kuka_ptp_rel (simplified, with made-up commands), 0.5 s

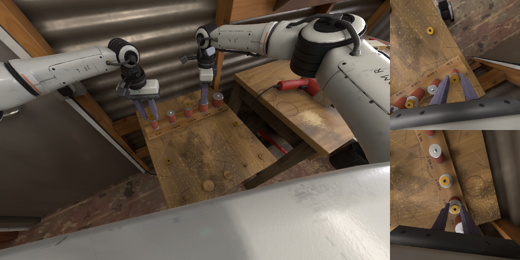R joints 95 15 -111 52 -74 78 -44, 608 -157 848, 0 0 -100, 98 -21 0, 34. L joints 90 19 -96 73 -88 84 46, 541 94 849, 0 0 -100, 14 99 0, 34. Torso joints 318. Base. Head -12 55. Camera 141 -15 1276, 56 -12 -82, -21 -98 0

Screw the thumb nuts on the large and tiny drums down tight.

R: PTP_REL {A1 -1.75, A2 0.58, A3 4.07, A4 -0.27, A5 -3.26, A6 1.64, A7 -54.99}
L: PTP_REL {A1 0.01, A2 0.12, A3 0.08, A4 0.19, A5 -0.07, A6 -0.03, A7 55.76}
